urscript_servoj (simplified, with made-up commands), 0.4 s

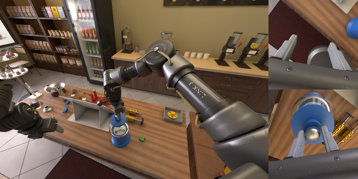R joints 106 0 -129 80 -54 21 -107, 573 -65 279, 0 0 -100, 99 16 0, 37. L joints 104 42 -107 120 -72 -11 -24, 525 259 342, 31 -5 -95, -18 -98 0, 70. Torso joints 887. Base. Camera 133 -28 817, 75 -25 -61, -32 -95 0
right: servoj([1.8453, -0.0040, -2.2479, 1.4017, -0.9414, 0.3742, -1.8716])
right: rq_move(170)
left: servoj([1.8225, 0.7293, -1.8605, 2.0862, -1.2526, -0.1872, -0.4143])
left: rq_move(93)
set_torso([0.887])
set_base([0.000, 0.000, 0.0000])

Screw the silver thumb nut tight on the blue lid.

right: servoj([1.8624, -0.0116, -2.2774, 1.4115, -0.9043, 0.3910, -2.6439])
right: rq_move(228)
left: servoj([1.8246, 0.7311, -1.8599, 2.0884, -1.2536, -0.1857, -0.4137])
set_torso([0.886])
set_base([0.000, 0.000, 0.0002])
